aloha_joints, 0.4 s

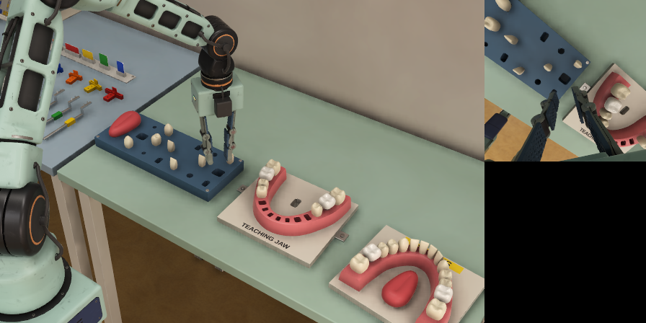R joints -31 45 -43 96 37 54 101, 556 11 103, 0 0 -100, 81 -59 1, 29. Torso joints 403. Base. Camera -326 -671 1002, 63 44 -64, 58 -81 1
[-0.549, 0.787, -0.754, 1.667, 0.638, 0.944, 1.755, 0.21, 0.403, 0.000, 0.000, 0.000]

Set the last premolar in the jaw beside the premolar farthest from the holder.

[-0.666, 0.806, -0.657, 1.581, 0.568, 0.952, 1.672, 0.21, 0.403, 0.000, 0.000, 0.000]
